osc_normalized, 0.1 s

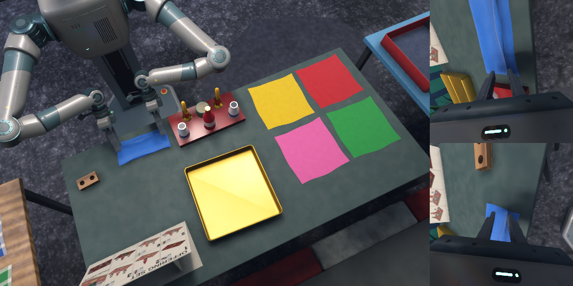R 516 -124 33, 57 -5 -82, -82 6 -58, 36. L 526 94 33, 57 -4 -82, -82 7 -57, 36. Base. Camera 1208 123 1274, -38 13 -92, 41 91 -4

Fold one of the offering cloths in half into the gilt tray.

[-0.004, 0.001, 0.003, 0.000, 0.000, 0.000, 0.44, -0.001, 0.000, 0.007, 0.000, 0.000, 0.000, 0.44, 0.000, 0.000, 0.000]
